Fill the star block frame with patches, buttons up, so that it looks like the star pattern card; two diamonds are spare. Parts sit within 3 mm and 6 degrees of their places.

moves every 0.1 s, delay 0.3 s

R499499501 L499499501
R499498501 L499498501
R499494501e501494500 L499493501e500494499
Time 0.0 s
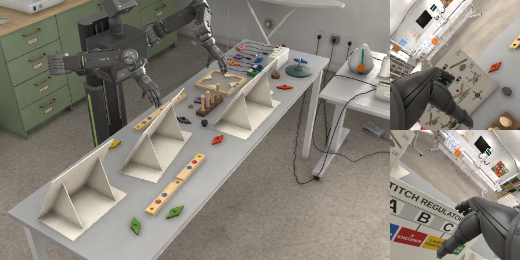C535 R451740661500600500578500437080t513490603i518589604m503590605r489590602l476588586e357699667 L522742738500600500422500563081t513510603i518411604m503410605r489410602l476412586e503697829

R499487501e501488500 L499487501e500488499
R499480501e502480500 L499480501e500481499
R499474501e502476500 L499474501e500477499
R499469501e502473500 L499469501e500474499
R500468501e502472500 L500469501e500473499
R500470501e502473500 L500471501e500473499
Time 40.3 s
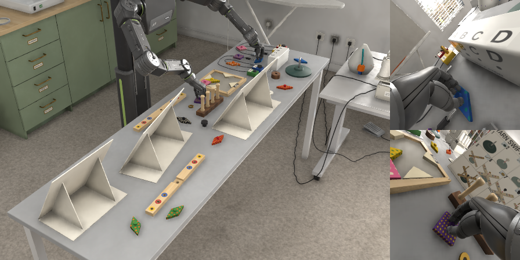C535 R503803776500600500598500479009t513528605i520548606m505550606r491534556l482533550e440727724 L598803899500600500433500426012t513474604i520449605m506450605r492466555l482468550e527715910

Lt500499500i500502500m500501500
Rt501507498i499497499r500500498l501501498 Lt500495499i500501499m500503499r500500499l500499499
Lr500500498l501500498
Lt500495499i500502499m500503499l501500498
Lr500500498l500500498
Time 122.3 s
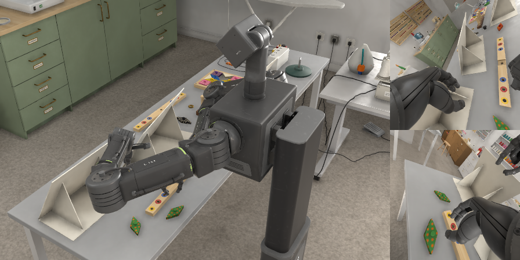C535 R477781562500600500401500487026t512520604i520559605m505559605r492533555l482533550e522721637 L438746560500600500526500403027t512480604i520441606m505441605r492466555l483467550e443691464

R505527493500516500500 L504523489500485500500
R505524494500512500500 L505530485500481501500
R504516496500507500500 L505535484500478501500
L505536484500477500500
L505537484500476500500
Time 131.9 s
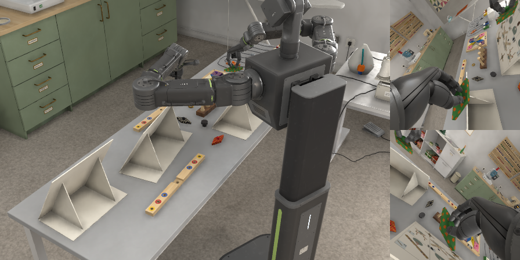C535 R545725717500600500415500553009t513527605i520549605m506548605r491535551l482534546e640682717 L483725676500600499514500401008t513472605i521453606m505450606r491466551l482466547e458686581

B505494494
B510490488
B518481478
B526472468
B533464461
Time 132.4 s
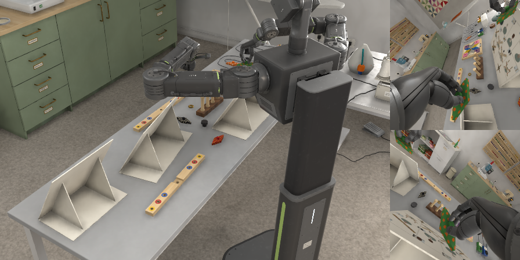C535 R558725726500600500418500558009t513527605i520549605m506548605r491535551l482534546e652682722 L493725689500600500508500400008t513472605i521453606m505450606r491466551l482466547e464686597

B538458454
R502500500 B541454449
B543451445
B545449443
B545449443
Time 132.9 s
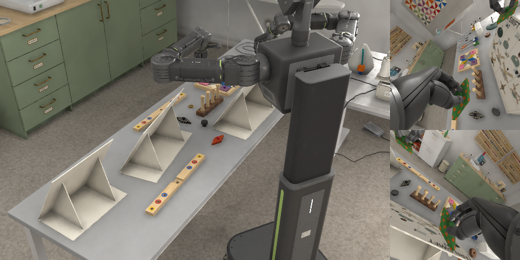C535 R580726751500600500426500567009t513527605i520549605m506548605r491535551l482534546e673682734 L511725722500600500496500400008t513472605i521453606m505450606r491466551l482466547e471686634

B543450445
B541453448
B538458453
B533464460
B526471468
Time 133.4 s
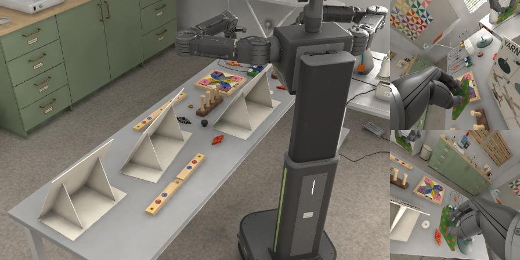C535 R622726783500600500441500581009t513527605i520549605m506548605r491535551l482534546e710682748 L548725769500600500476500403008t513472605i521453606m505450606r491466551l482466547e492686690

B519479476
B512488485
hold
hold
hold
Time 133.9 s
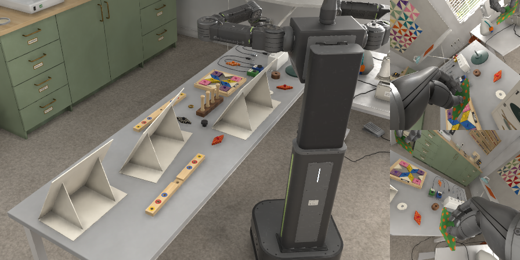C535 R655726800500600500453500588009t513527605i520549605m506548605r491535551l482534546e737682753 L580725796499600500463499407008t513472605i521453606m505450606r491466551l482466547e512686725

hold
hold
hold
hold
hold
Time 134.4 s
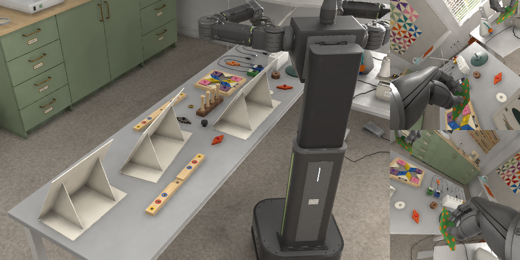C535 R656725800500600500454500589009t513527605i520549605m506548605r491535551l482534546e739682753 L581725797500600500462500407008t513472605i521453606m505450606r491466551l482466547e514686728

hold
L494508503500498500500
L488519510500497500500
L480533518500494500500
L474542523501493500500
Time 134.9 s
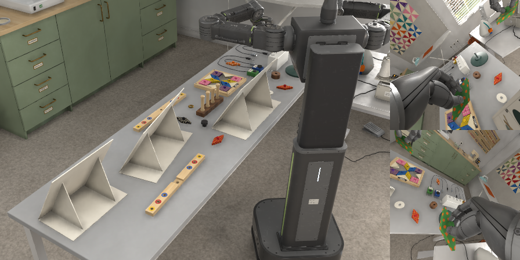C535 R656725801500600500454500589009t513527605i520549605m506548605r491535551l482534546e739682753 L582725797500600500462500407008t513472605i521453606m505450606r491466551l482466547e514686728

L470547526501491500500
L468550527501491500500
L468551527501491500500
L468551527501491500500
L468551527501491501500e510516512
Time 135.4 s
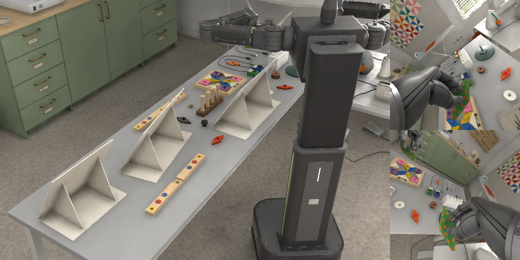C535 R656725801500600500454500589009t513527605i520549605m506548605r491535551l482534546e739682753 L572740806500600500471500404008t513472605i521453606m505450606r491466551l482466547e514692728

L468551527501490501500
L468550527501491501500
L469550527501491500500
L469551527501491500500
L470551526501490501500
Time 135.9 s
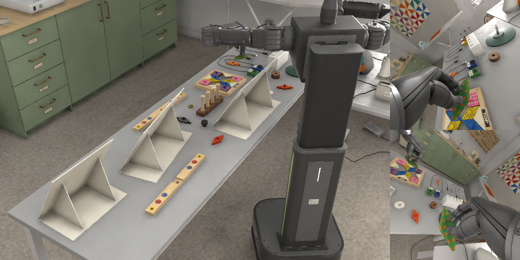C535 R656725801500600500454500589009t513527605i520549605m506548605r491535551l482534546e739682753 L560760817500600500482500402008t513472605i521453606m505450606r491466551l482466547e517697731

L473551523501491501500
L479549519501492501500
L486543512501494501500
L493535506501496501500
L498521501
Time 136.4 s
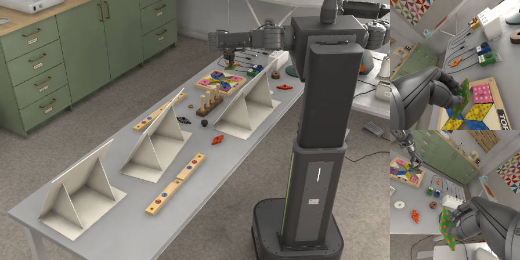C535 R656725801500600500454500589009t513527605i520549605m506548605r491535551l482534546e739682753 L546784829501600499496499400008t513472605i521453606m505450606r491466551l482466547e528710740

hold
hold
L501500499
hold
hold
